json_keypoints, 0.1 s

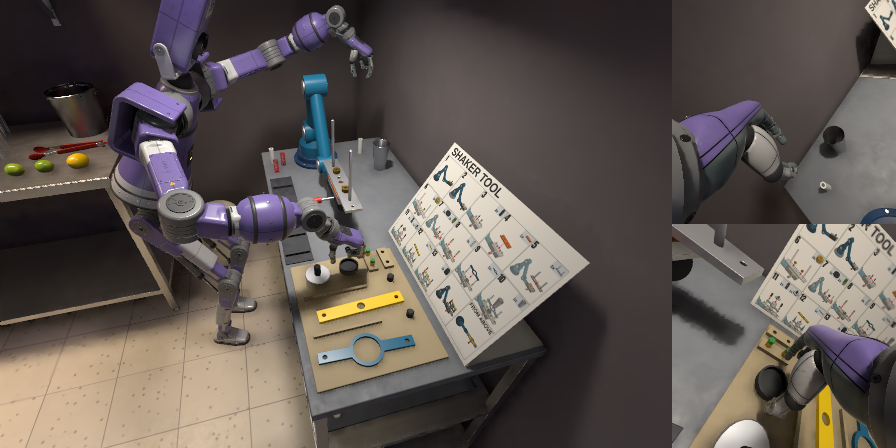R 581 -343 68, 0 0 -100, 97 24 0, 49, tips 15 3 125, 15 91 126, 6 43 74, -10 40 66. L 645 372 362, 0 0 -100, -98 18 0, 20, tips 16 -22 124, 15 -72 126, 6 -43 74, -10 -40 66. Base. Camera 557 -1034 796, -1 76 -65, 100 1 -1
{"right": {"points": [580.9, -342.4, 188.1, 547.5, -351.1, 68.1, 614.5, -334.3, 68.1], "thumb": [14.9, 2.9, 124.6], "index": [15.0, 90.6, 125.5], "middle": [6.2, 43.4, 74.2], "ring": [-9.8, 40.1, 65.9]}, "left": {"points": [644.5, 372.6, 481.6, 625.1, 376.2, 361.6, 664.8, 368.8, 361.7], "thumb": [15.6, -22.2, 124.2], "index": [15.1, -71.9, 125.6], "middle": [6.1, -43.2, 73.8], "ring": [-9.9, -40.4, 65.8]}, "base": [0.0, 0.0, 0.000]}

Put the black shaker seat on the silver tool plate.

{"right": {"points": [581.9, -342.4, 182.1, 548.7, -351.4, 62.1, 615.3, -334.1, 62.1], "thumb": [14.4, 3.0, 124.6], "index": [14.6, 90.9, 125.5], "middle": [6.3, 43.5, 73.5], "ring": [-9.8, 40.1, 65.4]}, "left": {"points": [644.6, 372.5, 481.5, 625.0, 376.1, 361.4, 664.9, 368.6, 361.6], "thumb": [15.9, -22.0, 124.0], "index": [15.0, -72.0, 125.5], "middle": [6.0, -43.3, 74.1], "ring": [-9.9, -40.8, 65.4]}}
